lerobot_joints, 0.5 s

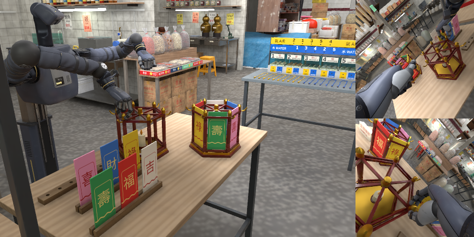R joints 115 32 -117 114 65 -68 90, 533 -99 225, -1 -4 -100, 100 -1 -1, 14, tips 15 30 124, 24 57 125, 6 60 126, -10 43 56, -22 42 50. L joints 81 82 -59 124 94 -64 11, 456 276 332, 11 -9 -99, -83 55 -14, 0, tips 56 -99 78, 23 -46 56, 5 -45 54, -12 -42 50, -29 -47 62. Torso joints 728. Base. Camera 1205 -1152 652, -34 87 -34, 93 36 -1
{"right_j1.pos": 114.7, "right_j2.pos": 31.8, "right_j3.pos": -116.6, "right_j4.pos": 114.5, "right_j5.pos": 65.4, "right_j6.pos": -67.9, "right_j7.pos": 89.5, "right_grip.pos": 14, "right_thumb_x.pos": 14.9, "right_thumb_y.pos": 30.3, "right_thumb_z.pos": 124.2, "right_index_x.pos": 24.4, "right_index_y.pos": 57.5, "right_index_z.pos": 125.3, "right_middle_x.pos": 6.4, "right_middle_y.pos": 60.4, "right_middle_z.pos": 125.6, "right_ring_x.pos": -9.7, "right_ring_y.pos": 42.8, "right_ring_z.pos": 56.1, "right_little_x.pos": -21.8, "right_little_y.pos": 41.7, "right_little_z.pos": 50.4, "left_j1.pos": 80.8, "left_j2.pos": 82.4, "left_j3.pos": -59.2, "left_j4.pos": 124.4, "left_j5.pos": 94.4, "left_j6.pos": -64.2, "left_j7.pos": 10.7, "left_grip.pos": 0, "left_thumb_x.pos": 55.7, "left_thumb_y.pos": -99.4, "left_thumb_z.pos": 78.0, "left_index_x.pos": 23.0, "left_index_y.pos": -46.0, "left_index_z.pos": 56.3, "left_middle_x.pos": 5.2, "left_middle_y.pos": -44.5, "left_middle_z.pos": 54.3, "left_ring_x.pos": -11.9, "left_ring_y.pos": -42.4, "left_ring_z.pos": 50.2, "left_little_x.pos": -29.2, "left_little_y.pos": -46.6, "left_little_z.pos": 61.5, "t1.pos": 728.1, "forward.pos": 0.0, "left.pos": 0.0, "turn_left.pos": 0.0}

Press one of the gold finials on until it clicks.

{"right_j1.pos": 117.2, "right_j2.pos": 31.8, "right_j3.pos": -116.6, "right_j4.pos": 114.3, "right_j5.pos": 68.1, "right_j6.pos": -67.8, "right_j7.pos": 88.3, "right_grip.pos": 33, "right_thumb_x.pos": 14.8, "right_thumb_y.pos": 22.8, "right_thumb_z.pos": 124.2, "right_index_x.pos": 24.4, "right_index_y.pos": 70.1, "right_index_z.pos": 125.2, "right_middle_x.pos": 6.4, "right_middle_y.pos": 70.4, "right_middle_z.pos": 125.6, "right_ring_x.pos": -9.7, "right_ring_y.pos": 41.2, "right_ring_z.pos": 61.3, "right_little_x.pos": -21.4, "right_little_y.pos": 39.7, "right_little_z.pos": 56.2, "left_j1.pos": 71.0, "left_j2.pos": 72.9, "left_j3.pos": -63.7, "left_j4.pos": 133.6, "left_j5.pos": 68.1, "left_j6.pos": -43.1, "left_j7.pos": 28.0, "left_grip.pos": 0, "left_thumb_x.pos": 54.5, "left_thumb_y.pos": -100.3, "left_thumb_z.pos": 78.0, "left_index_x.pos": 23.0, "left_index_y.pos": -47.5, "left_index_z.pos": 55.4, "left_middle_x.pos": 5.2, "left_middle_y.pos": -46.5, "left_middle_z.pos": 52.4, "left_ring_x.pos": -12.9, "left_ring_y.pos": -43.3, "left_ring_z.pos": 46.1, "left_little_x.pos": -29.2, "left_little_y.pos": -46.6, "left_little_z.pos": 58.9, "t1.pos": 727.1, "forward.pos": 0.2, "left.pos": 0.0, "turn_left.pos": 0.0}
